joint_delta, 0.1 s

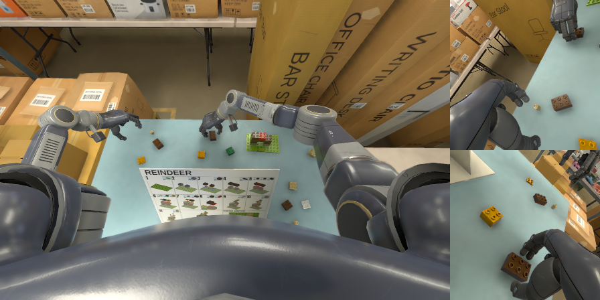R joints 3 58 -91 39 110 -51 -79, 497 64 803, -1 0 -100, -14 99 0, 46, tips 15 15 124, 24 77 125, 7 77 125, -10 40 66, -21 39 59. L joints 91 56 -89 84 83 -61 -49, 443 400 913, 0 0 -100, -82 57 0, 60, tips 15 -9 124, 24 -84 126, 6 -84 125, -10 -40 66, -22 -39 59. Torso joints 671. Base. Head 0 66. Camera 93 2 1509, 40 0 -91, 0 -100 0

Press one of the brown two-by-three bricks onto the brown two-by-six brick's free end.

R498497502496500502496493t500504500i500496500m500495500r500500500l500500500 Lt500500500i500501500m500500500r500500499l500500500 B500500500
